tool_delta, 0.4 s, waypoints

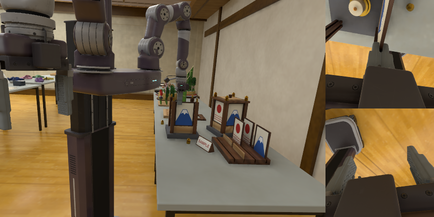R -207 94 328, 0 100 0, -44 0 -90, 94. L 112 221 1175, 0 100 1, 5 1 -100, 4. Base. Camera 443, 1 22 98, 100 -5 0

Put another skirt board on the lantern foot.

R500500500 L500500500500500500516 B500500500
